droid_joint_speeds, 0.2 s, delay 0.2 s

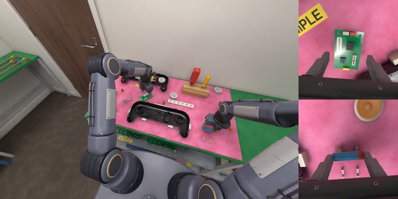R joints 2 31 -6 113 -29 37 16, 417 -253 59, 0 0 -100, 1 -100 0, 64. L joints 1 52 2 76 -26 56 -19, 574 205 55, 0 0 -100, -58 -82 0, 75. Torso joints 530. Base. Camera 45 21 716, 58 17 -80, 29 -96 0

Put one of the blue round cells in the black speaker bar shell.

[-0.56, 0.09, 0.07, -0.01, 0.04, 0.14, 0.57, 0.52, 0.00, 0.00, 0.00, 0.00, 0.00, 0.00, 0.00, 0.32, 0.000, 0.000, 0.000, 0.00]
